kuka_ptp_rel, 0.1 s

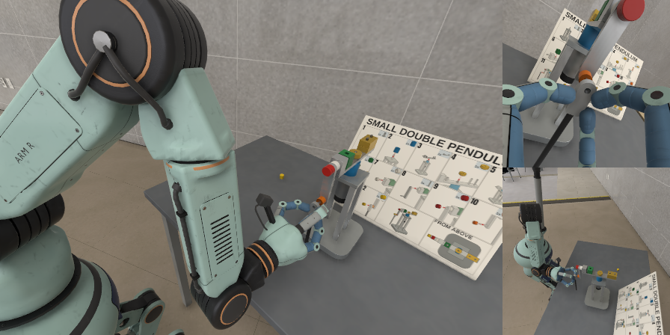R joints 56 36 131 131 97 -80, 404 -325 182, 99 -9 8, -9 -100 1, 17, tips 0 -21 132, 12 8 130, -12 9 131. Torso joints 183. Base. Camera 38 -462 529, 61 56 -56, 69 -72 4

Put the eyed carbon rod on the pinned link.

GRIP(2.5)
